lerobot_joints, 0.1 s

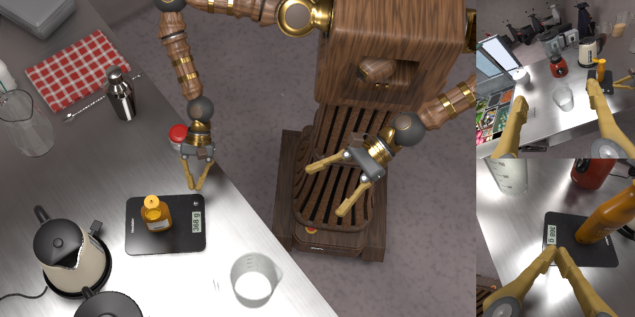R joints 48 98 97 124 13 25 79, 411 -460 93, 74 1 -67, 0 -100 0, 0. L joints 142 4 51 98 43 8 102, 527 -142 426, 56 -71 -43, -80 -60 -5, 100. Torso joints 520. Camera 1053 -263 1642, -43 -5 -90, -12 99 0
{"right_j1.pos": 47.8, "right_j2.pos": 98.5, "right_j3.pos": 96.8, "right_j4.pos": 123.7, "right_j5.pos": 13.3, "right_j6.pos": 25.5, "right_j7.pos": 79.0, "right_grip.pos": 0, "left_j1.pos": 142.3, "left_j2.pos": 4.1, "left_j3.pos": 50.8, "left_j4.pos": 97.7, "left_j5.pos": 42.9, "left_j6.pos": 7.8, "left_j7.pos": 102.0, "left_grip.pos": 100, "t1.pos": 519.9}

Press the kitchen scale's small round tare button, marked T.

{"right_j1.pos": 47.2, "right_j2.pos": 92.7, "right_j3.pos": 95.6, "right_j4.pos": 118.3, "right_j5.pos": 9.5, "right_j6.pos": 25.6, "right_j7.pos": 81.6, "right_grip.pos": 0, "left_j1.pos": 142.3, "left_j2.pos": 4.1, "left_j3.pos": 50.8, "left_j4.pos": 97.7, "left_j5.pos": 42.9, "left_j6.pos": 7.8, "left_j7.pos": 102.0, "left_grip.pos": 100, "t1.pos": 519.9}
